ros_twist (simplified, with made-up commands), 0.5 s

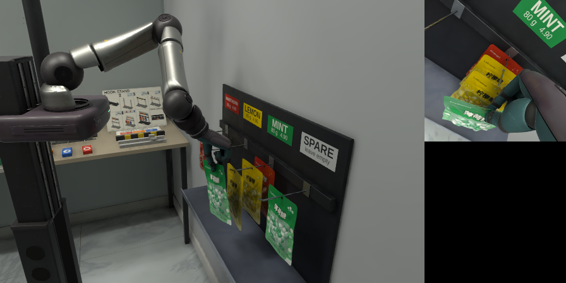R 511 -127 1122, 1 0 -100, 96 28 1, 0, tips 16 38 126, 16 54 126, 6 44 70, -10 41 62, -21 39 57. Camera 438 -948 1522, 7 93 -36, 100 -8 0

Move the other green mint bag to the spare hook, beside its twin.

twist: {linear: {x: 0.066, y: -0.221, z: 0.001}, angular: {x: 0.00, y: 0.00, z: 0.00}}
gripper: {position: 0.000}
thumb: {thumb_x: 0.000, thumb_y: 0.000, thumb_z: 0.000}
index: {index_x: 0.000, index_y: 0.000, index_z: 0.000}
middle: {middle_x: 0.000, middle_y: 0.000, middle_z: 0.000}
ring: {ring_x: 0.000, ring_y: 0.000, ring_z: 0.000}
little: {little_x: 0.000, little_y: 0.000, little_z: 0.000}
